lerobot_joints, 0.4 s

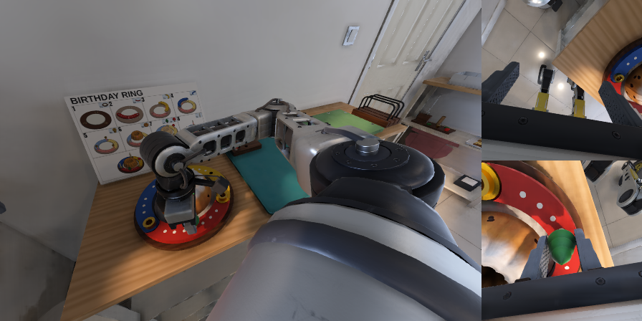R joints 71 52 -77 134 -100 97 31, 308 -167 69, 0 0 -100, -75 66 0, 35. L joints 105 25 -86 86 -77 101 -118, 465 91 235, 0 0 -100, 0 -100 0, 110. Torso joints 355. Base. Head -54 40. Camera 89 -69 437, 45 -62 -64, -81 -58 0
{"right_j1.pos": 70.9, "right_j2.pos": 52.0, "right_j3.pos": -76.6, "right_j4.pos": 133.9, "right_j5.pos": -99.6, "right_j6.pos": 96.9, "right_j7.pos": 31.1, "right_grip.pos": 32, "left_j1.pos": 105.4, "left_j2.pos": 25.4, "left_j3.pos": -86.3, "left_j4.pos": 86.0, "left_j5.pos": -76.6, "left_j6.pos": 101.1, "left_j7.pos": -117.6, "left_grip.pos": 100, "t1.pos": 354.6, "forward.pos": 0.0, "left.pos": 0.0, "turn_left.pos": 0.0, "pan.pos": -54.4, "tilt.pos": 40.0}

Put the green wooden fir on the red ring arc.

{"right_j1.pos": 69.9, "right_j2.pos": 52.1, "right_j3.pos": -77.4, "right_j4.pos": 133.7, "right_j5.pos": -101.2, "right_j6.pos": 96.1, "right_j7.pos": 30.8, "right_grip.pos": 27, "left_j1.pos": 105.5, "left_j2.pos": 25.4, "left_j3.pos": -86.3, "left_j4.pos": 86.0, "left_j5.pos": -76.6, "left_j6.pos": 101.1, "left_j7.pos": -117.6, "left_grip.pos": 100, "t1.pos": 354.6, "forward.pos": 0.0, "left.pos": 0.0, "turn_left.pos": 0.0, "pan.pos": -54.4, "tilt.pos": 40.0}
